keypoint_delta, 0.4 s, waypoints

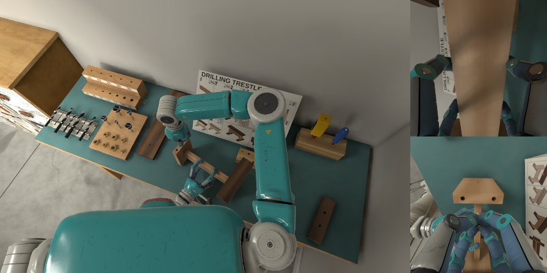R -146 817 385, 1 100 0, 98 -1 18, 1, tips 0 -6 122, 7 0 122, 0 8 123, -7 0 123. L -51 944 311, 61 -1 80, 56 71 -42, 78, tips 0 48 122, 44 0 123, 0 -43 122, -49 0 122. Base. Camera 1025, -6 90 44, 100 7 0

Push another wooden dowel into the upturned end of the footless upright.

R475512482504499502495499500t500520486i473502479m500469475r529502477 L500499500492488506508511493t500456484i440496463m504557461r558496469 B500500500
